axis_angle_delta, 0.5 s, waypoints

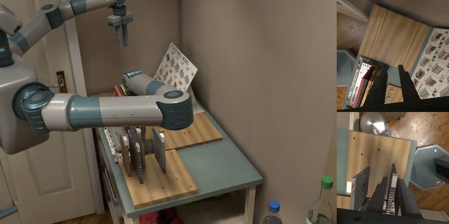R 418 -241 240, -1 1 -100, -94 34 1, 26. L 752 364 374, 0 0 -100, 99 16 0, 26. Base. Camera -294 -1380 1146, 52 69 -51, 78 -62 -4

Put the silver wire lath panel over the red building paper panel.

right position: -0.3 0.4 -3.6; rotation: -0.42 -0.78 -0.47 1.1
left position: 0.0 0.0 0.0; rotation: -0.37 -0.81 0.45 0.1
base: 0.0 0.0 0.0
